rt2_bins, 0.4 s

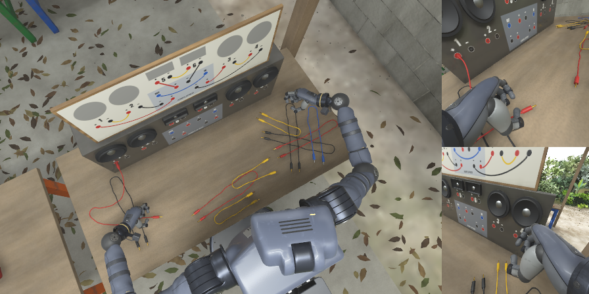R 508 -405 204, 14 57 -81, 93 21 31, 11, tips 17 29 106, 18 65 108, 6 43 74, -10 40 66, -22 40 59. L 377 390 58, -19 -36 -91, -88 47 0, 12, tips 17 -28 106, 17 -66 108, 6 -44 74, -10 -40 66, -22 -39 59. Base. Camera 171 118 1355, 25 -13 -96, -47 -88 0

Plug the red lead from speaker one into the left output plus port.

0 128 128 128 128 128 128 226 128 128 128 128 128 128 128 128 128 128 128 128 128 128 128 126 127 123 129 127 129 225 128 128 128 128 128 128 128 128 128 128 128 128 128 128 128 128 128 128
